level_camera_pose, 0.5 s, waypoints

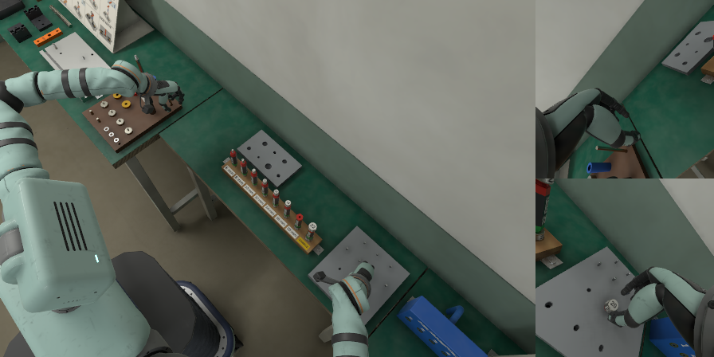R 229 980 205, 0 100 1, 73 -1 69, 22, tips 12 16 105, 13 63 106, 5 37 62. L -285 884 700, 0 100 0, -73 0 -68, 17, tips 13 -19 104, 13 -60 106, 5 -37 62. Base. Camera 1836, 0 89 45, 100 0 0
R557745301500600501573499569022t500500500i500500500m500500500 L429721425500600500427500432017t500500500i500500500m500500500 B500500500

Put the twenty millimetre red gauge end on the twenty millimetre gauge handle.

R557750301500600501573499569022t500501500i500499500 Li500501500
